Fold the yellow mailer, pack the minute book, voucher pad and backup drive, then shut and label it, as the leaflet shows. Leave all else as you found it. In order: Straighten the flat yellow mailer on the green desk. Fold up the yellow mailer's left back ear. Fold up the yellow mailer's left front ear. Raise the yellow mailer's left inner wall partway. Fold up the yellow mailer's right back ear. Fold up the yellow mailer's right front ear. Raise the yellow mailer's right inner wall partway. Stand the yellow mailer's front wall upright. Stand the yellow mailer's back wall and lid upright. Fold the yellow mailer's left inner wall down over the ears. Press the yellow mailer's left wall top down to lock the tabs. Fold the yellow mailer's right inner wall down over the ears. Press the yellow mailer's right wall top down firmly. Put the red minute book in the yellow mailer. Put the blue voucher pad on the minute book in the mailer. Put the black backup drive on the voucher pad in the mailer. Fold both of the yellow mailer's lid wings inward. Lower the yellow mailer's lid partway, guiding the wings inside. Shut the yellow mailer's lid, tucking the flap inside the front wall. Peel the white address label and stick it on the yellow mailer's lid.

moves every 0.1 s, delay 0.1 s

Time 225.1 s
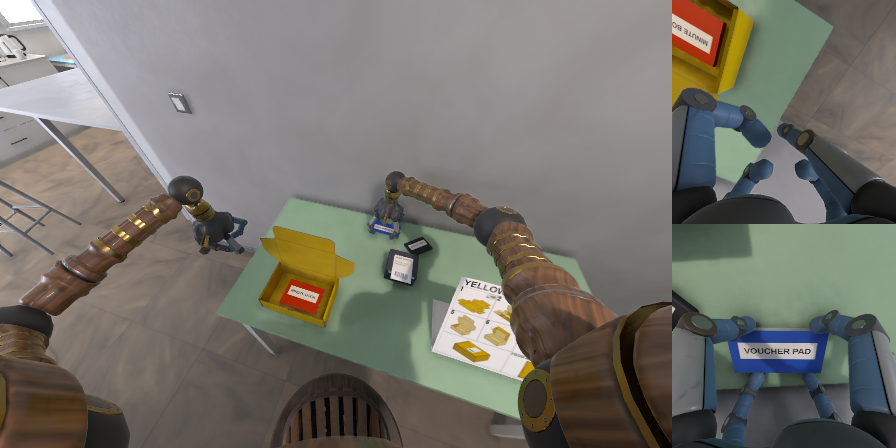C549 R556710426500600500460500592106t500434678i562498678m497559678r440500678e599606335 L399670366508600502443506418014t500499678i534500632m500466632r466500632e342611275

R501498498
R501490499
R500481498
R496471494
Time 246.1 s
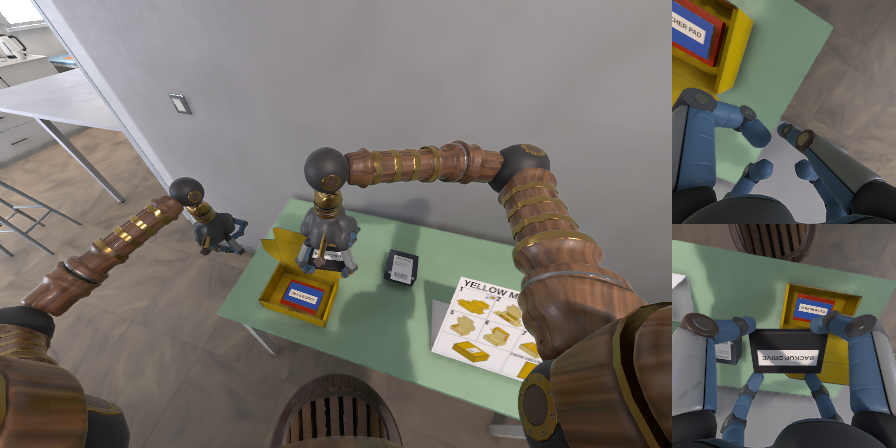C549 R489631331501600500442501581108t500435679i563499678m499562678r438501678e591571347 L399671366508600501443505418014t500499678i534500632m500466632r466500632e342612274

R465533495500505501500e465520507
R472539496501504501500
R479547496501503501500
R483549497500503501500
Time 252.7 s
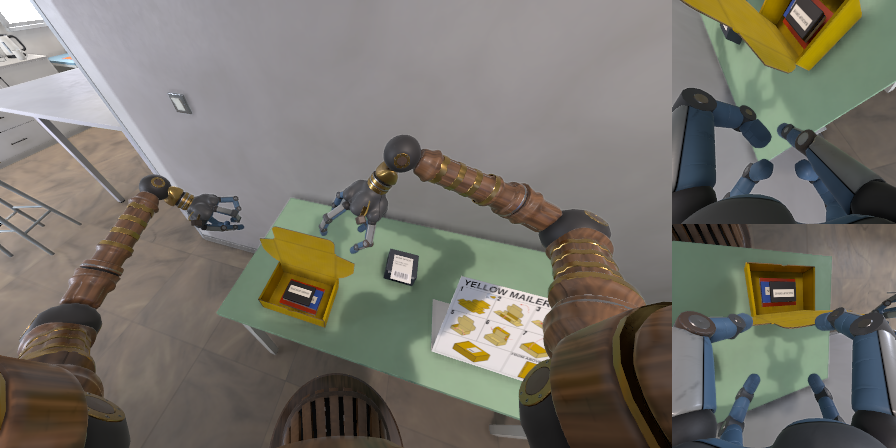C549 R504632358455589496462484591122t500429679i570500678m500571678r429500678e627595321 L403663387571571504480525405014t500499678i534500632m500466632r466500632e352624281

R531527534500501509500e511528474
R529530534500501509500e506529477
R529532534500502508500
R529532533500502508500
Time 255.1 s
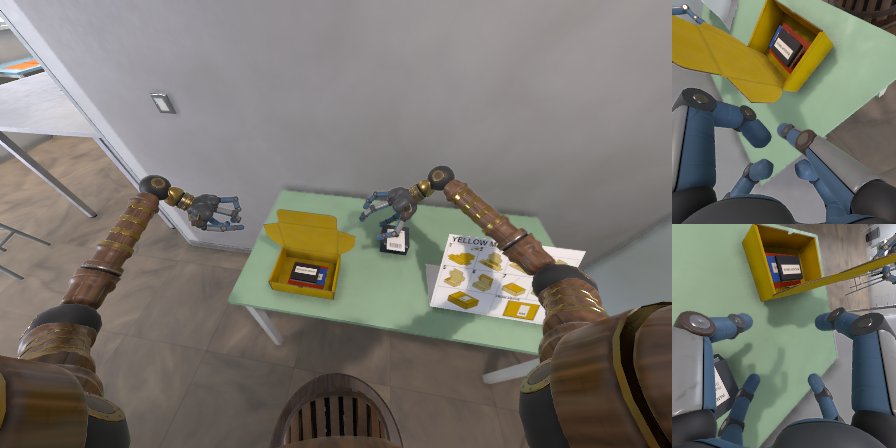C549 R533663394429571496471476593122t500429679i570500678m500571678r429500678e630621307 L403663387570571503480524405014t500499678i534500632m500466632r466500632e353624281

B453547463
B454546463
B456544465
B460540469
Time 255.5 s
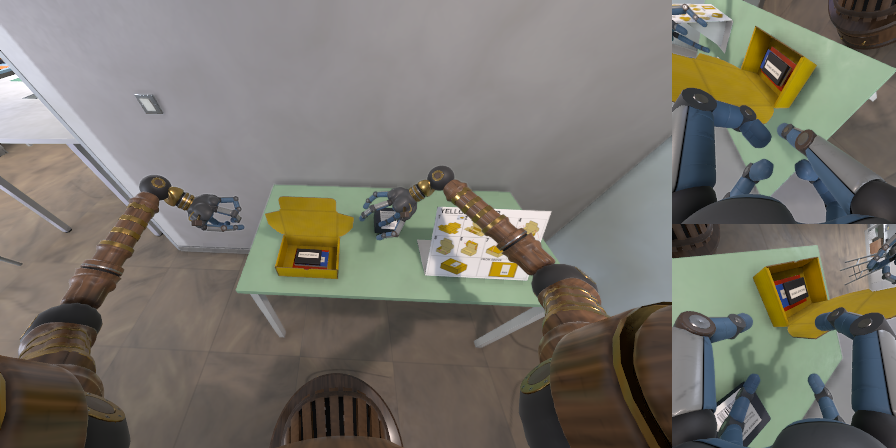C549 R533663394430571496471476593122t500429679i570500678m500571678r429500678e630622307 L403663388571571504480525405014t500499678i534500632m500466632r466500632e354624282

B464535473
B470529476
B477522481
B484515487
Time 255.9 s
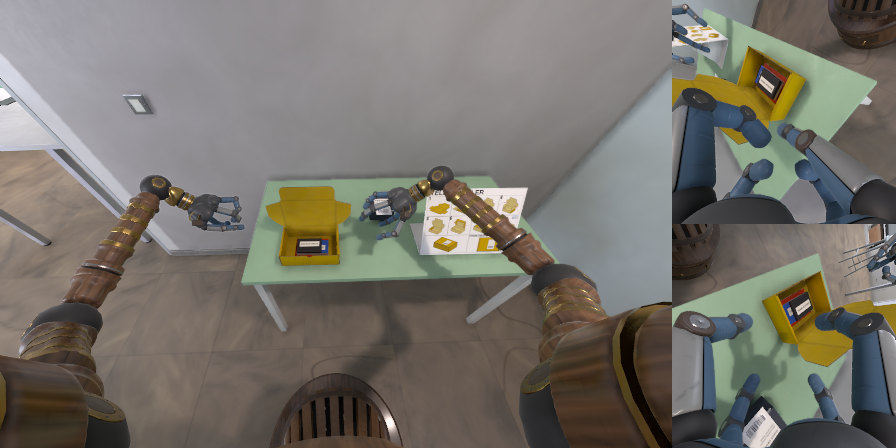C549 R534663395430571496471476593122t500429679i570500678m500571678r429500678e630622306 L403663388571571504480525405014t500499678i534500632m500466632r466500632e354624282

B491509493
hold
hold
hold
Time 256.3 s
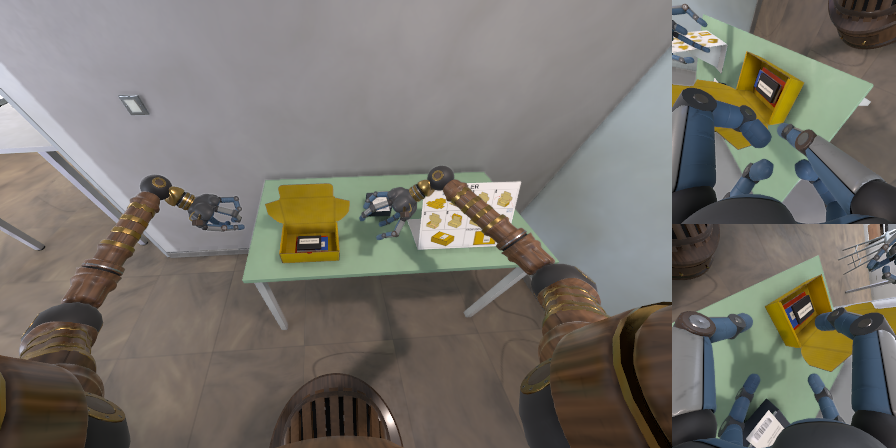C549 R534663394430571496471476593122t500429679i570500678m500571678r429500678e629622303 L403663388571571504480524405014t500499678i534500632m500466632r466500632e353624282

hold
hold
hold
hold
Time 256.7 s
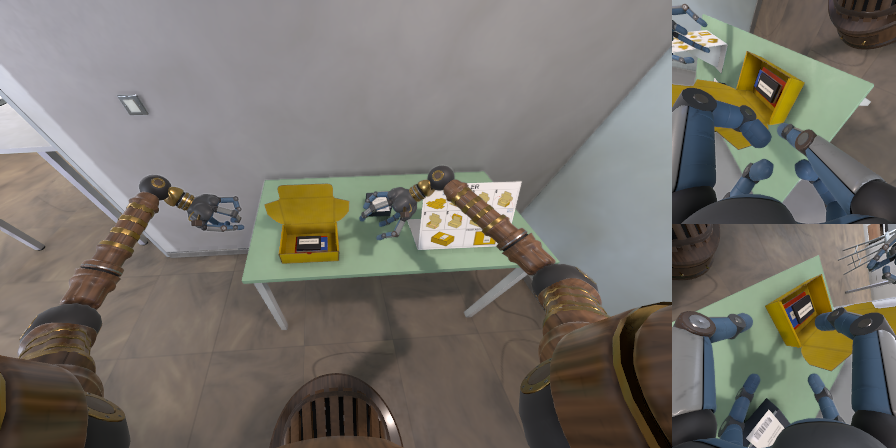C549 R533663394430571496471476593122t500429679i570500678m500571678r429500678e629621302 L403663387571571504480525405014t500499678i534500632m500466632r466500632e352624280

hold
hold
hold
R500499499
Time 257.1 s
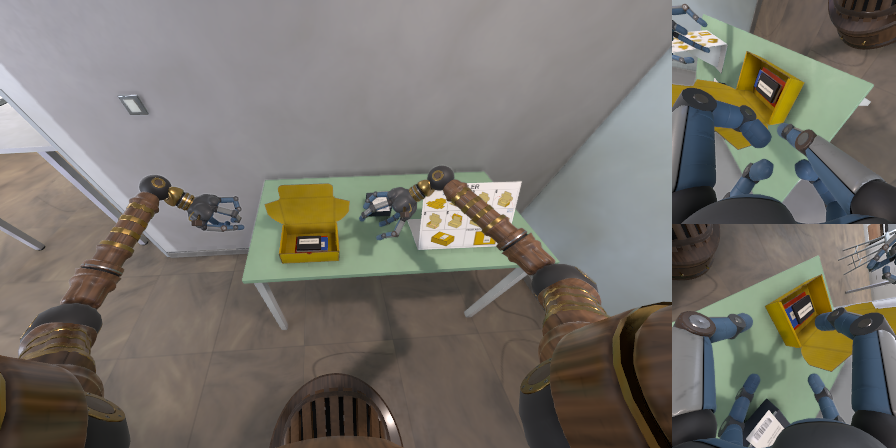C549 R533663394430571496471476593122t500429679i570500678m500571678r429500678e629621302 L403663387571571503480524405014t500499678i534500632m500466632r466500632e352624280

R499499500 L499499499
R498499500 L499499499500499500500
R498499500 L499499499
hold
hold
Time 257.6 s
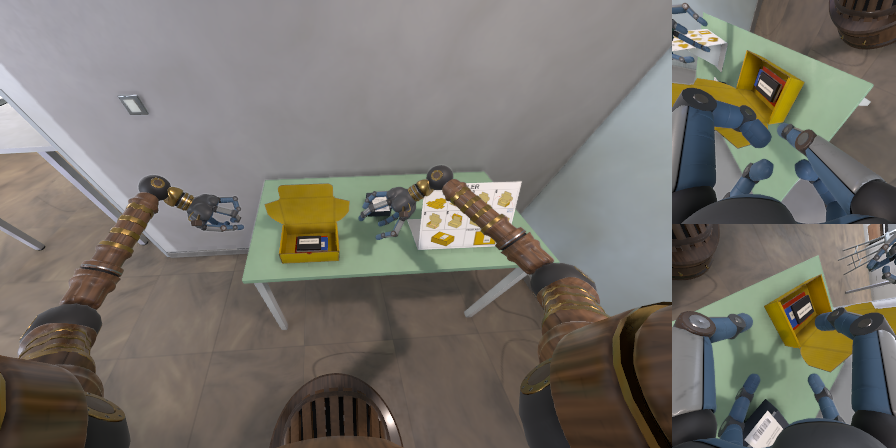C549 R533663394430571496471476593122t500429679i570500678m500571678r429500678e629621303 L403663387571571504481524405014t500499678i534500632m500466632r466500632e352624280

hold
Rt500506502i498500502m500498502r502500502
Rt500528506i490501506m500492505r508501505
Rt500556502i476503510m500479510r521502510
Rt500575489i469505509m499466509r534503509
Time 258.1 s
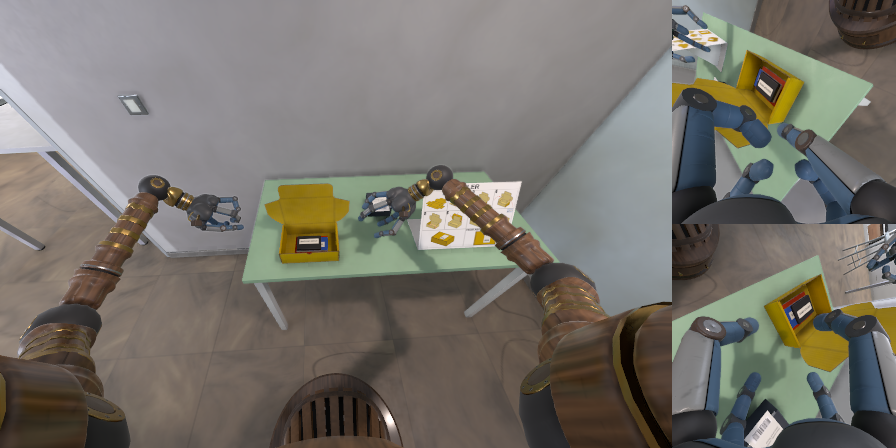C549 R533663394430571496471476593101t500447684i566501683m500567682r433501682e629621303 L402663387571571504481524405014t500499678i534500632m500466632r466500632e352624280

Rt500570476i470504505
Rt500541480m500481501r519501501
Rm500493500r507500500
Rt500502498i495500498m500497499r503500499
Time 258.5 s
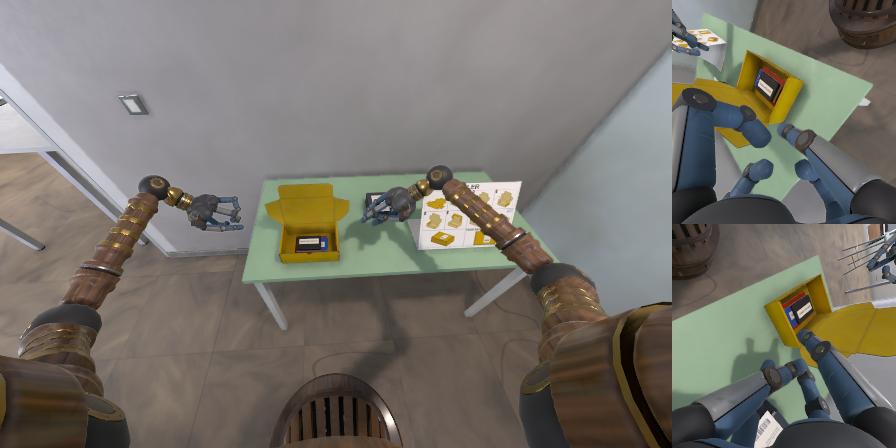C549 R533663394430571496471476593000t500524664i536505690m499537690r463503690e629621303 L402663387571571504481524405014t500499678i534500632m500466632r466500632e352624280

Rt500493505i492499491m500486489r515499489
Rt500486510i494496470m501492470r508498470
Rt500482512i499496452m501498451r502497451
Ri511497455m501505452r489498455
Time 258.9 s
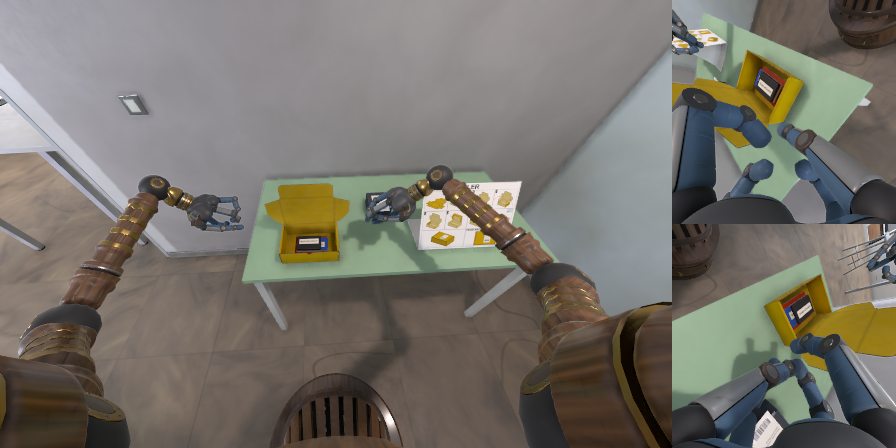C549 R533663394430571496471476593000t500520666i521502670m499531675r478502669e629621303 L402663387571571504481524405014t500499678i534500632m500466632r466500632e352624280

Rm500501470r489499477
Rt500492504i509499490m500505489
Rt500494503i504499497m500503496r496500497
Rm500502497
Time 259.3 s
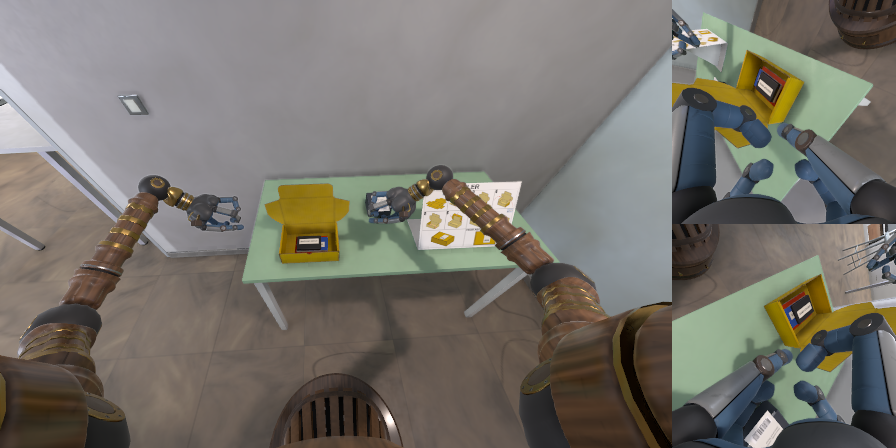C549 R533663394430571496471476593010t500503677i533500633m500533634r468500636e629621303 L402663387571571504481524405014t500499678i534500632m500466632r466500632e352624280

R500500500499500501500 L501499500499499499500
R499500502497502503500 L502499502497498497500
R497500505494504504500 L503500505494496495500
R495500508490506506500 L505500508491494493500
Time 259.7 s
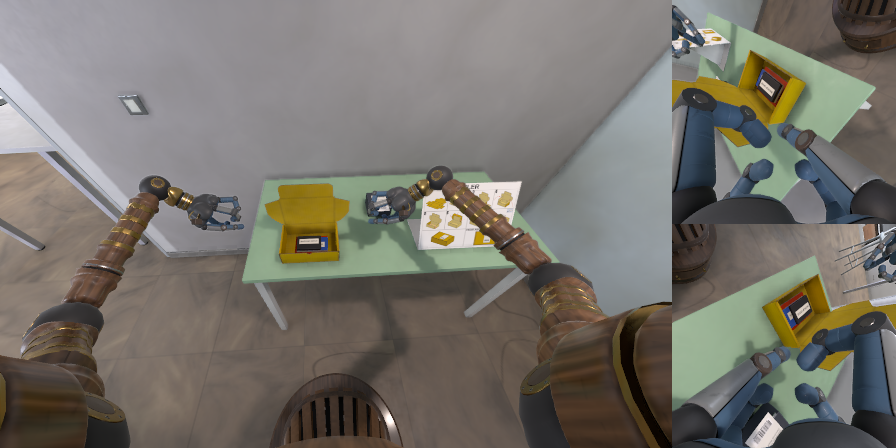C549 R532663395428569495474478594015t500500679i534500632m500534632r466500632e628622304 L403663388573569503484522404014t500499678i534500632m500466632r466500632e353624281

R493500510488507507500 L506500511489493492500
R493501510487508508500 L506500512488492491500
R493501510487509508500 L507500511488492491500
R493500510487509508500 L507500510488492490500
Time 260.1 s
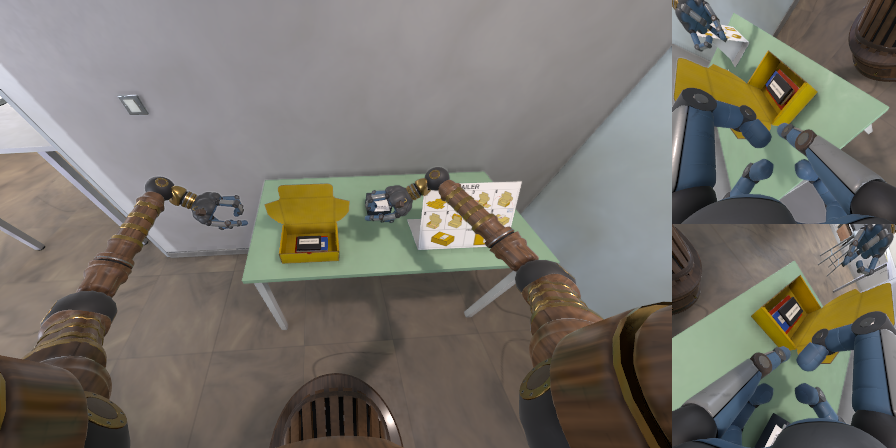C549 R529664400420559492486495599015t500500679i534500632m500534632r466500632e623624307 L406663393581559500496506400014t500499678i534500632m500466632r466500632e357624287

R493500509487508509500e487504509 L507499510488492490500
R493500510487508509500 L507500511488492491500
R493500511488509508500 L507500511489491491500
R493500510488509508500 L506501511489491491500
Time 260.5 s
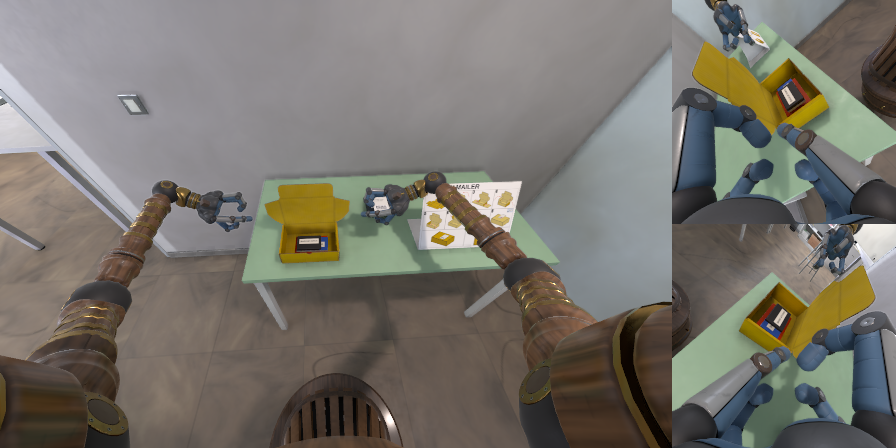C549 R525663405412547491498514599015t500500679i534500632m500534632r466500632e618626310 L409663399588547501508486401014t500499678i534500632m500466632r466500632e362624294

R493500509487508508500 L506501510488492491500e512497515
R493500509487508508500 L507499510488492490500e511496515
R493501509487509508500 L507500511488491490500
R493501509487509508500 L507500511488491491500
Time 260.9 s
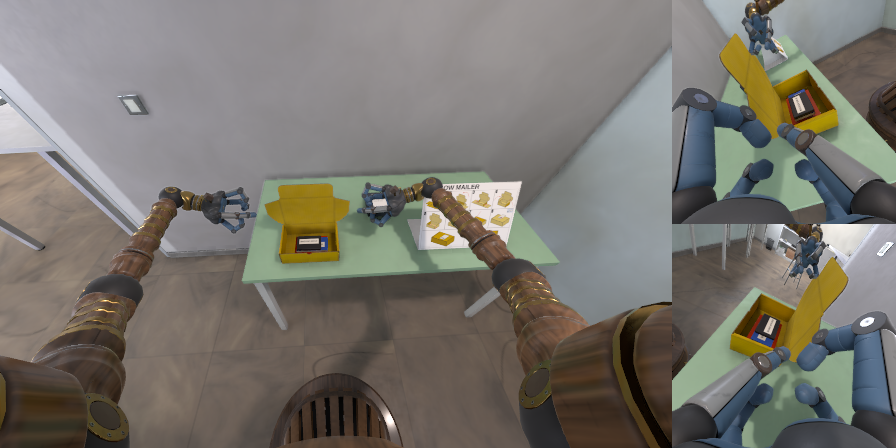C549 R522664410406535495507534594015t500500679i534500632m500534632r466500632e613629311 L411663404594534505517467407014t500499678i534500632m500466632r466500632e366624298

R491500510488508508500 L509500510489492491500
R487500509489507508500 L512500509490493492500
R480500508492506506500 L520500510492495494500
R471500507495503503500e482500512 L529499510495497496500
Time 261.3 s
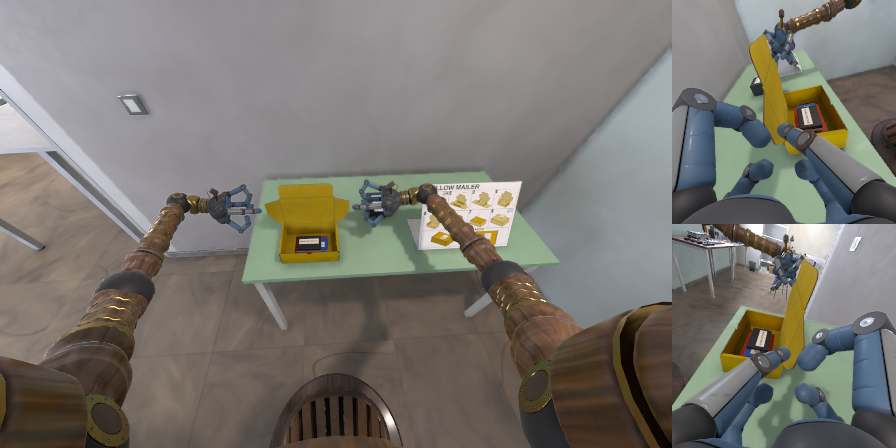C549 R517664414403523500512551585015t500500679i534500632m500534632r466500632e607633312 L416664409597523510521449417014t500499678i534500632m500466632r466500632e370626301

R466499506498500502500e480495517 L534499510498500498500
R467499506499499501500 L533499509
R469500503500499500500 L531499507500501500500
R472498500 L528499503500500500500
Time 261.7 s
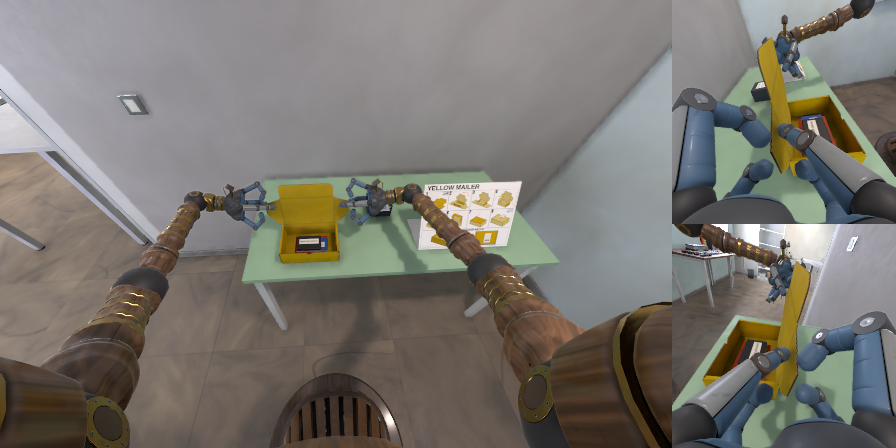C549 R502664418402521499511555583015t500500679i534500632m500534632r466500632e599633317 L430664414597521510520446418014t500499678i534500632m500466632r466500632e376628305

R478498498501501500500 L523498500
R485499497 L517499499e505501501
R491499498500501500500 L510498499500499500500e502499503
L504499499e502498503
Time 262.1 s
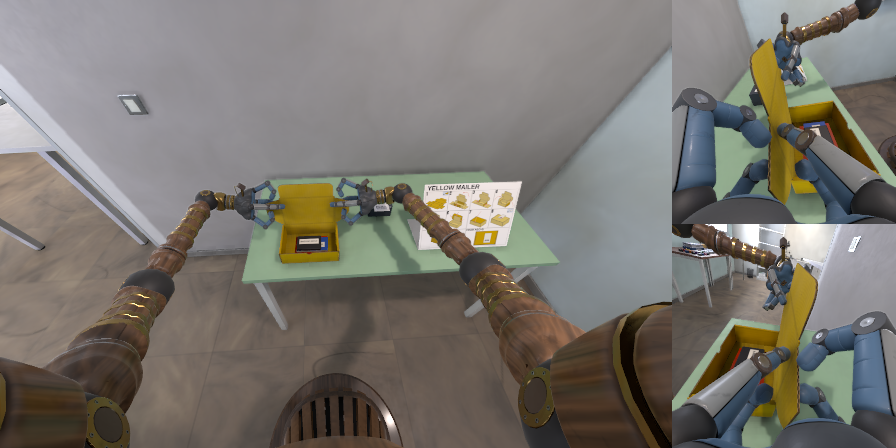C549 R494664418402521500511554583015t500500679i534500632m500534632r466500632e595633319 L439664415597521510520446418014t500500678i534500632m500466632r466500632e379630305

hold
L500499499
hold
hold
R500499498500503500500 L501499498500497500500
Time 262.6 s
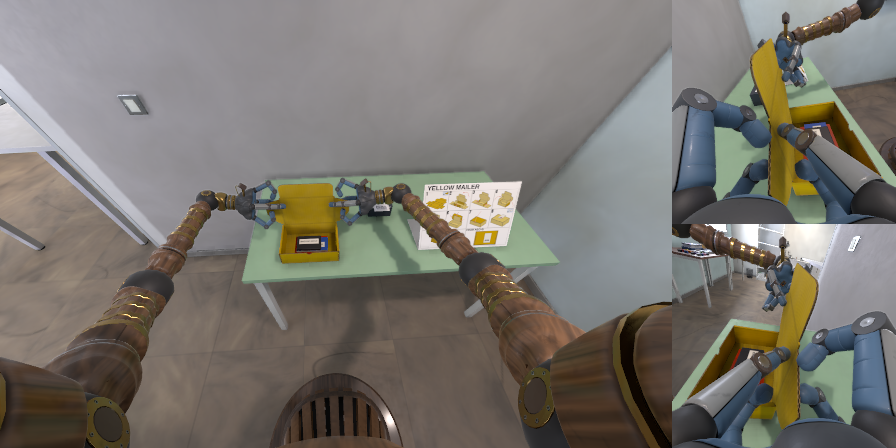C549 R493664418402521500511554583015t500500679i534500632m500534632r466500632e595634319 L439664415597521510520446419014t500500679i534500632m500466632r466500632e379630304

R500499498500507499500 L501499498500493501500
R500499497500512499500e513512482 L502500497500489501500
R499499496500515499500 L503499496500485501500
R499500496500517499500 L503499496500483501500
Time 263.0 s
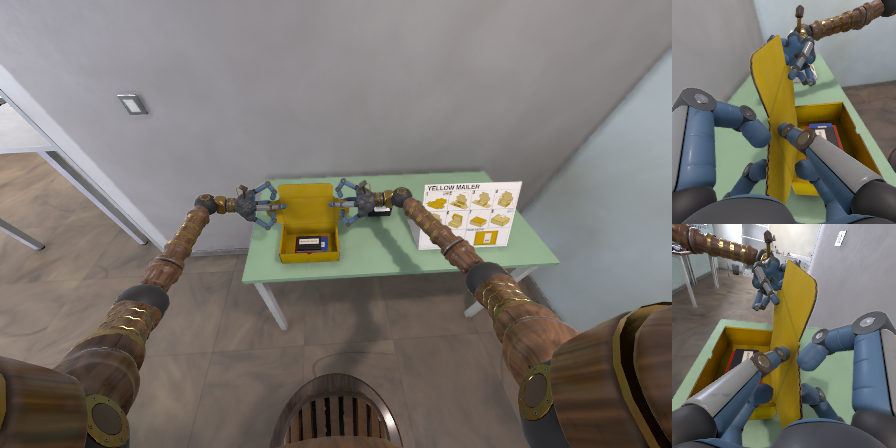C549 R493664418403522512523554581015t500500679i534500632m500535632r466500632e599637313 L440664415595522522531446422015t500500679i534500632m500466632r466500632e376636297

R499500496500518499500 L503499496500482501500m500500499
R498499496500518498500t500501500 L503499496500482501500
R498500496500518498500e516503483 L504499496500482501500e503521466
R497500497500517499500t500502499m498497498 L504499497500483501500
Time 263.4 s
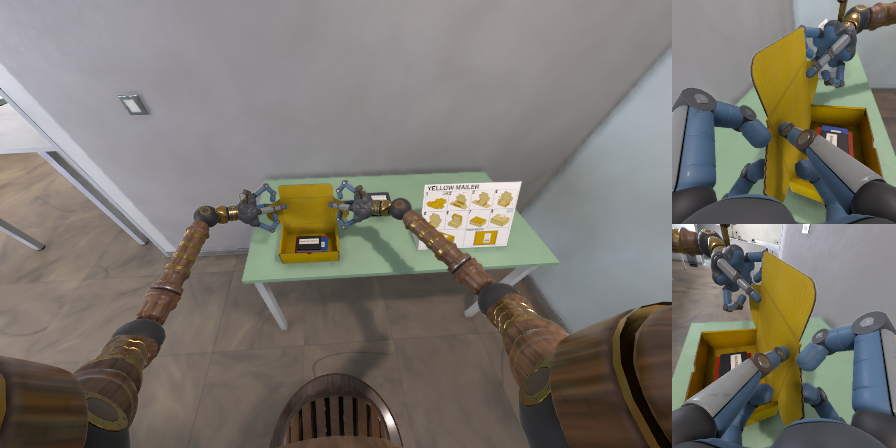C549 R492664418410525537544553572018t500499680i534500632m501536634r466500632e606644302 L440664415585524546551446433018t500501679i534500632m501463634r466500632e376648280

R497500497499516499500m498497497 L504500497500484501500m498503497
R497500496499514499500t500502499e512493498 L505500497499486501500
R497500496500512499500m498496496 L504500498499488501500m498504496
R496499497500510499500t500502499m498496496 L504500498499490501500m498504496
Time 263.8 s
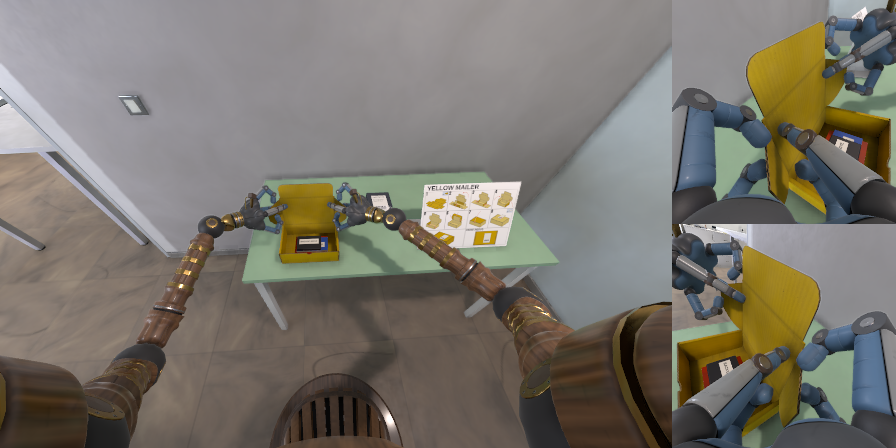C549 R491664418421526555560553560017t500499679i534500632m501536634r466500632e613642298 L441664415573526563565447446017t500500679i534500632m501464633r466500632e378655268

R496499498499509499500t500502499m498496496 L504500498499490501500m498504497e505507489
R497500498499511499500t500501499 L504500498499489501500t500499499m498504497e508509489
R497500498500513499500 L505501497499488501500e514512488
R496500498499515499500 L506501497499486501500e521515487
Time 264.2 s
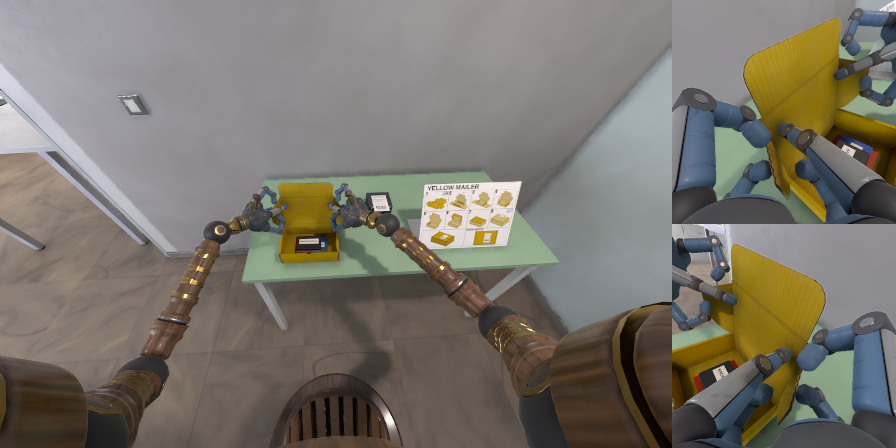C549 R490664417430527566568553551013t500502678i534500632m499534631r466500632e605652289 L442664415562527573573447457014t500500679i534500632m499466631r466500632e381658262

R496501498499517499500t500499500 L507501497499485501500
R496502498499518498500m500498499 L508501498499484501500t500499500m500502499
R494502497498518498500t500498501m500499500 L509501498499483502500m500501500
R492503497498519498500t500499501 L511501498498482502500t500501501
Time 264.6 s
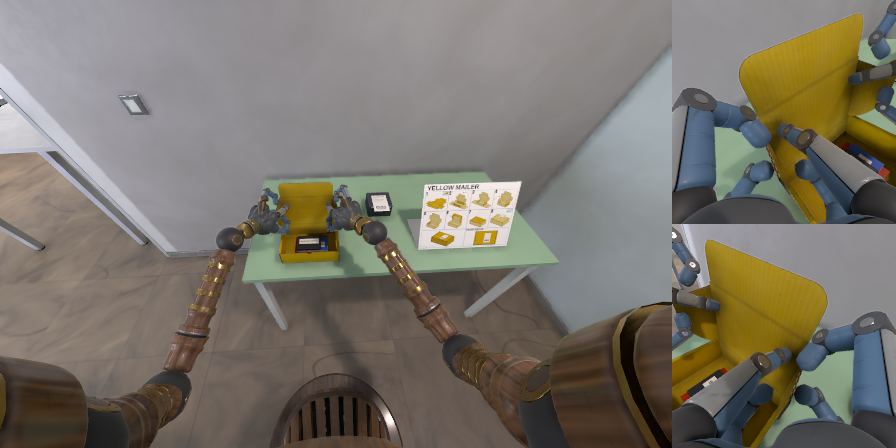C549 R489663418447529580579552534012t500502677i534500632m499533630r466500632e581668276 L444664415544529585581448475012t500498678i534500632m499467630r466500632e394666256

R489504496498517498500 L514502499498483502500
R485504496498515499500t500499501m500499500 L517503499497486501500m500500501
R486503497498510499500t500499501m500500501 L517503499498491501500t500502501
R488503498499505499500 L514502499498495501500
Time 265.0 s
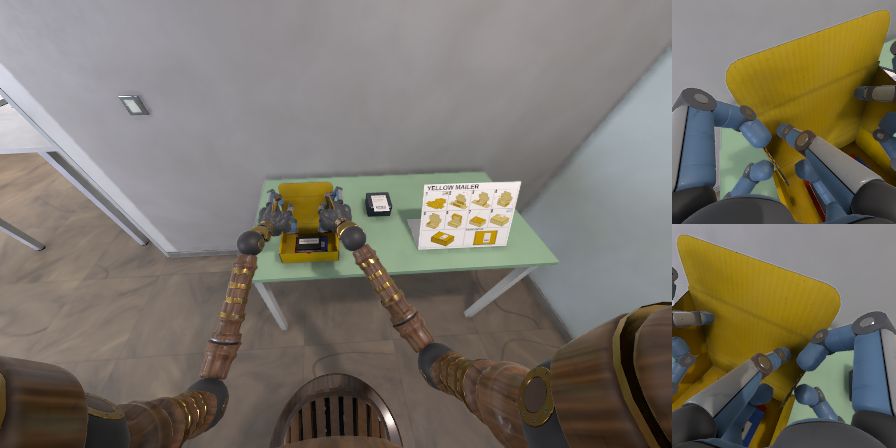C549 R484664417465532588584552514013t500501678i534500632m500533631r466500632e565672272 L448664415525532591586449494012t500499678i534500632m500467631r466500632e415673253

R494502499 L508502499t500502501
R497501498 Lm500500501
Lt500499500
Rm499500501 Lt500499500m500499501
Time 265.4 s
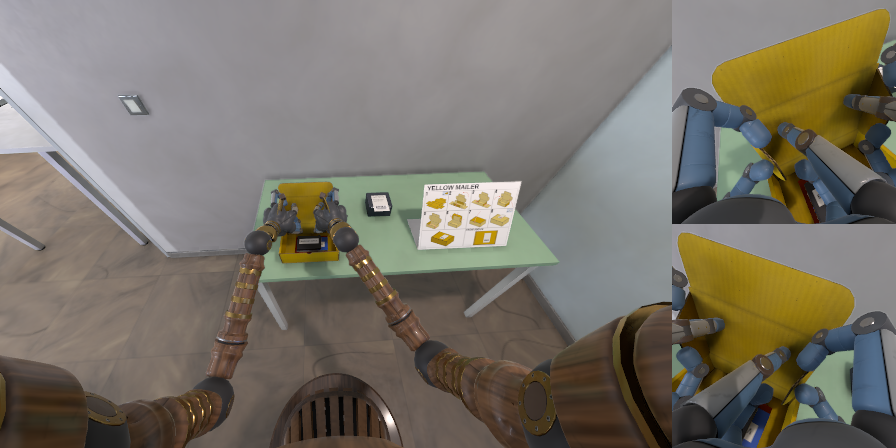C549 R481664417468533589585551512014t500500679i534500632m500534631r466500632e562672273 L451664415522533592586449497014t500501679i534500632m500467631r466500632e418674253

R501500499
R506500499500499500500m500501501e506499501 L496501498501502500500
R512500499500497500500m500501501 L490500498501504500500t500501500e488498499
R516500500501492501500 L485499498502508499500e475495501
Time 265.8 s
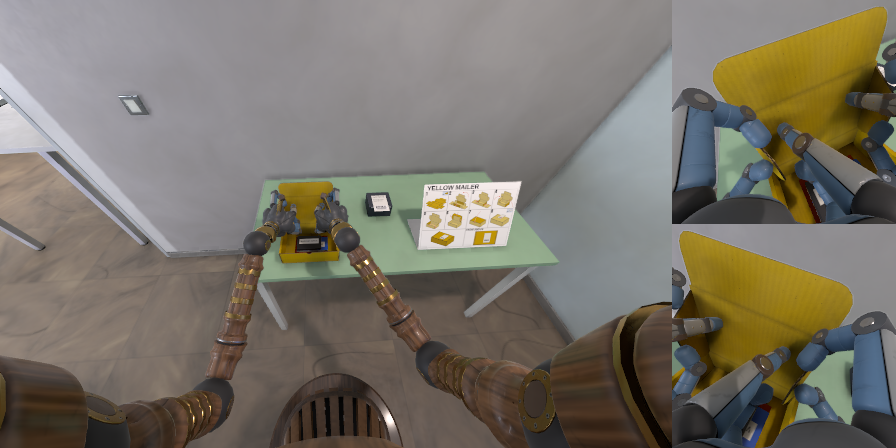C549 R483664417467533589585551513014t500500679i534500632m500534632r466500632e563672273 L450665415524533591586449495014t500500679i534500632m500466632r466500632e418674253

R516500500502487502500 L484499498502513499500t500500499e460491503
R515498500502484502500 L485499498502516499500e445485507
R512498500502482501500 L488499498502518499500
R511499500501481501500 L490499497501518499500
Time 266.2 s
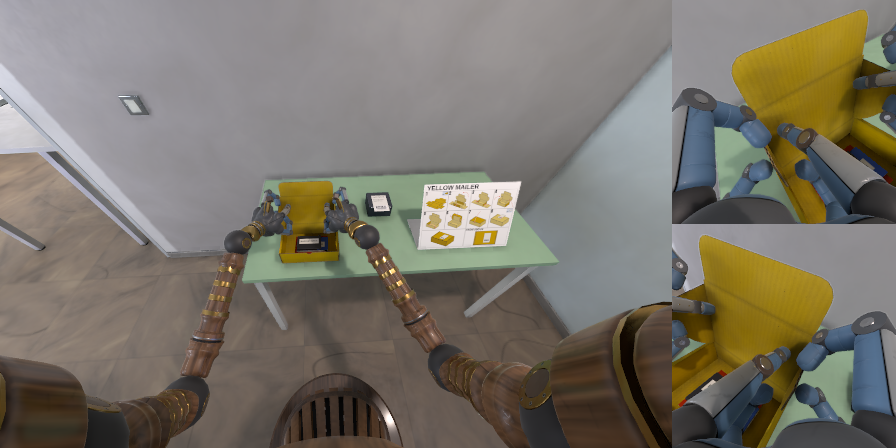C549 R488664417450529581580552530015t500500679i534500632m500535632r466500632e571671271 L444664415541529586583449478014t500500678i534500632m500466632r466500632e404671253

R510499499501482501500 L490499497500518498500t500500501e456478515
R514499494501484501500 L489498493501517498500e472484511
R518498488500485501500 L486497487501515499500
R525498481500488501500e559466511 L480496479501511499500
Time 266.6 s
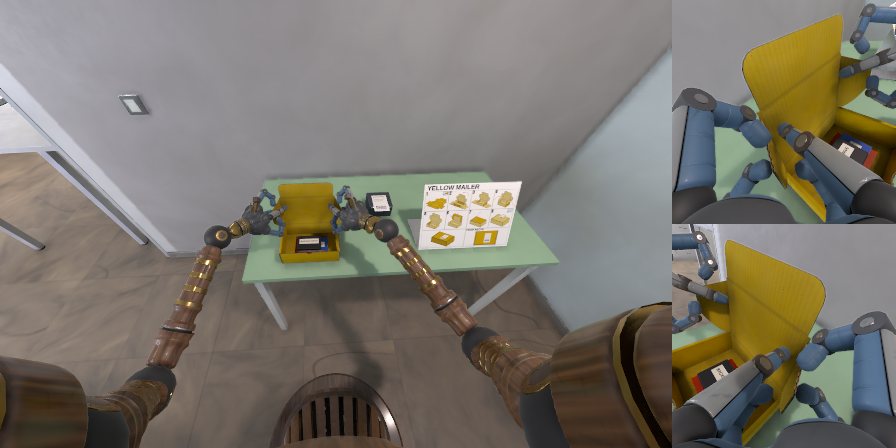C549 R493664414431527568570552550015t500500679i534500632m500535633r466500632e594663279 L440664412562527574574447458015t500500679i534500632m500466632r466500632e385662257

R529498476500491501500e552471499 L476496473500509499500
R527496477497492502500e542475497 L477496474498508498500
R521494483493492504500e532477503 L481494480495507496500
R515492492490492506500e522479511 L486491490491507493500
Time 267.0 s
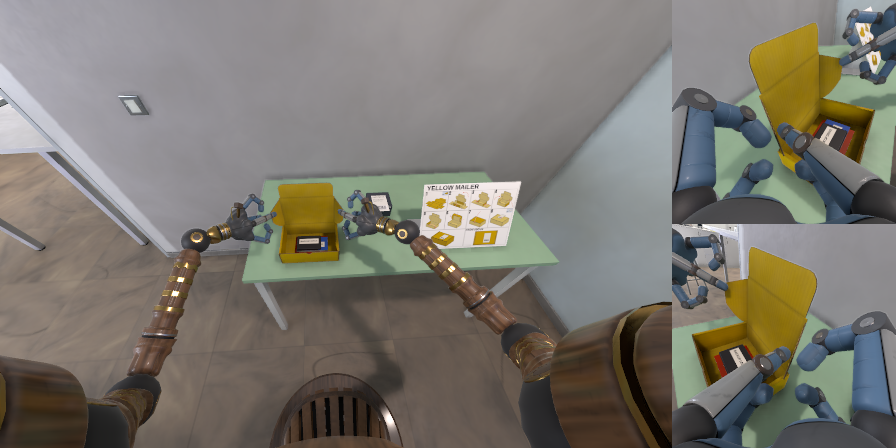C549 R503663406423526558561555556015t500500679i534500632m500535633r466500632e614652279 L430663402571526565567445450014t500500679i534500632m500466632r466500632e379660253

R510490499487493507500 L490489498487507491500
R507487502485493508500 L492487502485507491500
R506486502484493508500 L493486501485506490500
R507485502484493508500 L493486500486506490500
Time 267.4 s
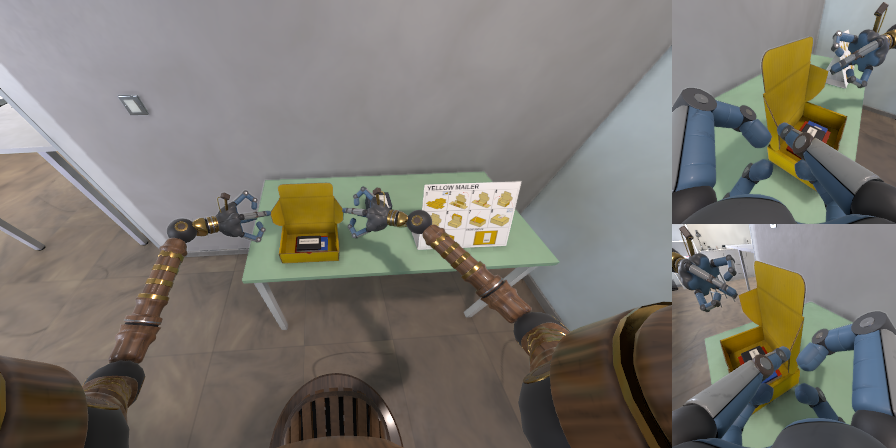C549 R507659404415528544549572549015t500500679i534500632m500535633r466500632e621645282 L426658400580528552554428457014t500500679i534500632m500466632r466500632e371653258

R507485502485494509500 L493486501486506490500
R506486502485494509500 L494487502486506490500
R506488503485495508500 L495488503486505490500e489480525
R504490507484497507500 L497490506485503491500
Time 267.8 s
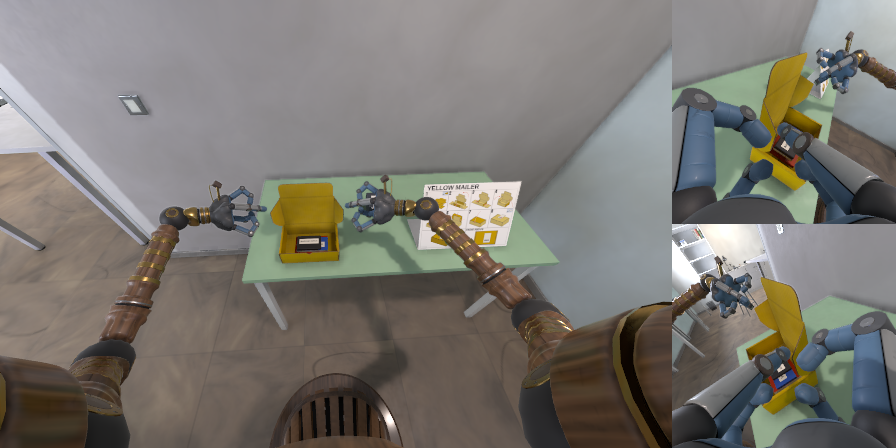C549 R510653405408525530535588533015t500500679i534500632m500535633r466500632e621641289 L424653401589525539538412470014t500500679i534500632m500466632r466500632e365645268

R499493511484499507500e495488523 L500493511484501492500
R496496516483501506500 L503495515484499493500
R494498519483503505500 L505497519484496493500
R492498519483505505500 L506498521484495494500
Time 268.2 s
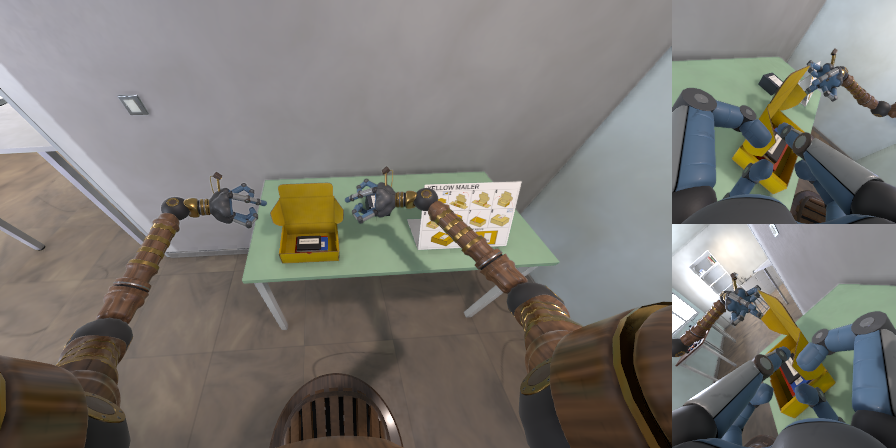C549 R509650411405523523525596509015t500500679i534500632m500535633r466500632e620636298 L424650406592523533526404493014t500500679i534500632m500466632r466500632e362638277

R492499519483505504500 L507499520484495494500
R492499518483505504500 L507499518483496494500
R492499516483505504500 L508500516483496494500e503487521
R491501513483505504500 L508500514484495494500e503489517
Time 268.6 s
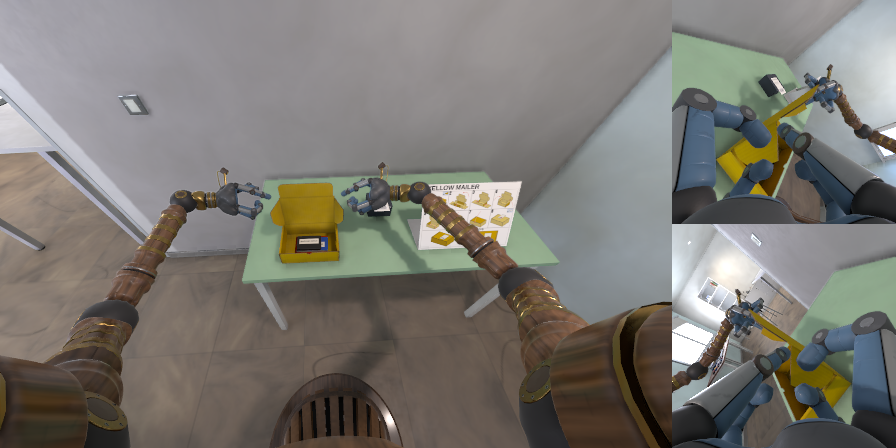C549 R505650419405522524518597482015t500500679i534500632m500535633r466500632e616632306 L427650415592522533517403520014t500500679i534500632m500466632r466500632e364633286

R491501509483504504500 L509501511484495494500e504492514
R491501507483504504500 L509501508483495494500
R491502507483505504500e492492513 L509502508484495494500
R491502505486504504500e492493511 L508502506487496495500
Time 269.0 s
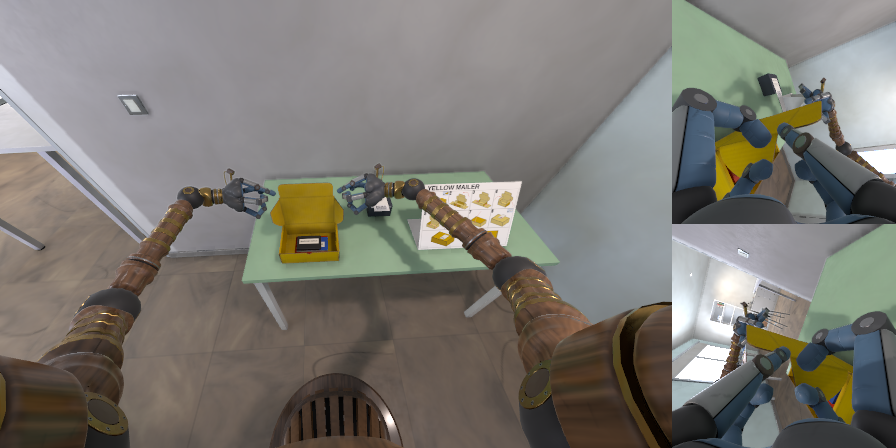C549 R501651424405523523511589456015t500500679i534500632m500535633r466500632e613628312 L431651421592522533505411545014t500500679i534500632m500466632r466500632e365630292

R494501504490503503500 L507501504490498497500
R497501501495502501500 L504500502494498498500
hold
R501498499500500500500
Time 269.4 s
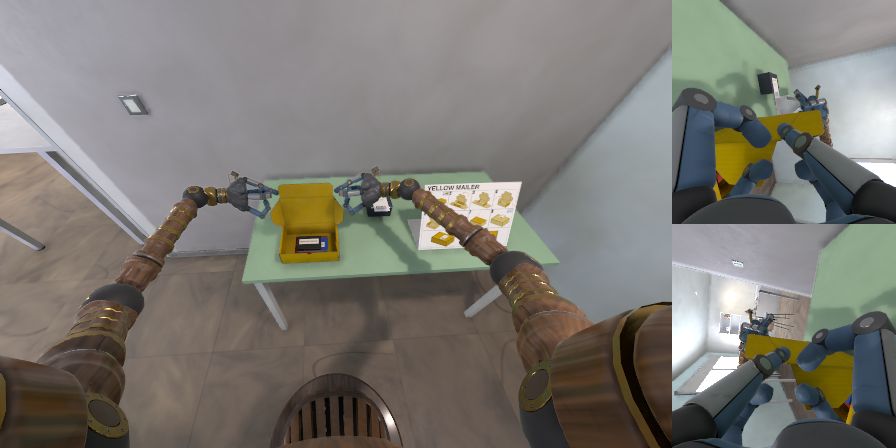C549 R499652426406523524506583444015t500500679i534500632m500535633r466500632e611626315 L433652423592522533500417556014t500500679i534500632m500466632r466500632e366628294

R501498499
hold
R497500499 L503499499
R492499498 L507498498
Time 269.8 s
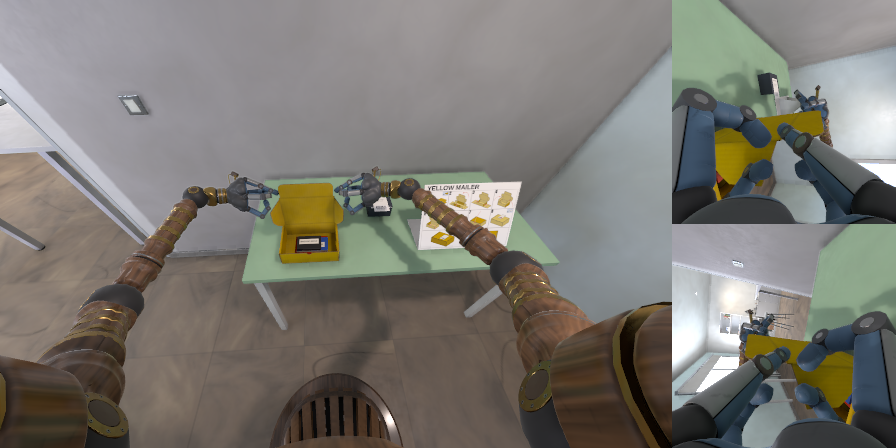C549 R499652426406523524506583444015t500500679i534500632m500535633r466500632e611626315 L433652423591522534499417556014t500500679i534500632m500466632r466500632e366629294

R487499497500499500500 L513498497
R483499496 L517499497
R482499494501500500500 L518500495501499500500
R484499491503500500500m500500499 L518500492503500501500
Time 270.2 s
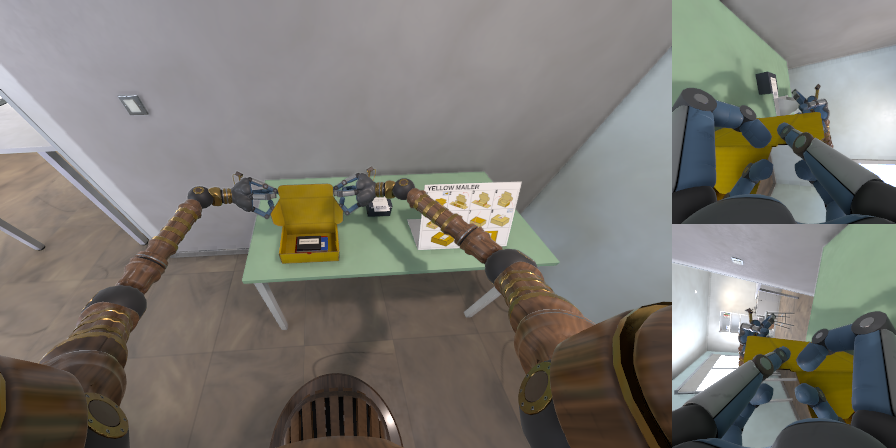C549 R493652425405523523506583444015t500500679i534500632m500535633r466500632e609626317 L439652422591522534500417556014t500500679i534500632m500466632r466500632e367630294

R489500485506500500500 L514501487506500501500
R495502480509500500500 L509502481509500501500e500514485
R498504477512499500500m500500501 L506504477512501502500
R499505477514499500500e502519481 L504504477514501502500
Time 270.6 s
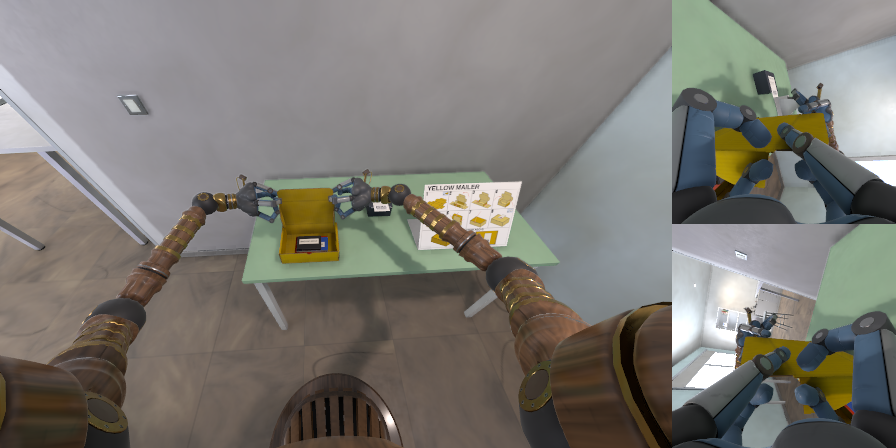C549 R489653419405521525507588453014t500500679i534500632m500534631r466500632e609630313 L443653416591521536502412547014t500500679i534500632m500466632r466500632e367635288

R499507477514499500500 L504507478514501502500
R500508478514499500500m500501502 L504508479514501502500
R500509481513499500500 L504508481512501502500
R500507485510499500500 L503507485510501501500t500499499
